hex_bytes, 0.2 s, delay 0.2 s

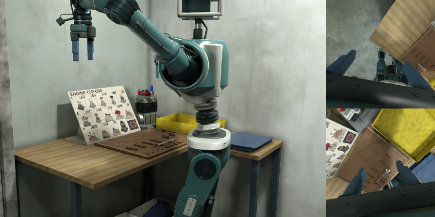R 10 168 1981, -1 100 1, 97 0 23, 70. L -300 47 1326, 0 100 0, 23 0 97, 110. Base. Camera 1330, 0 18 98, 100 -2 0

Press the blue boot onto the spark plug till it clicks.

done
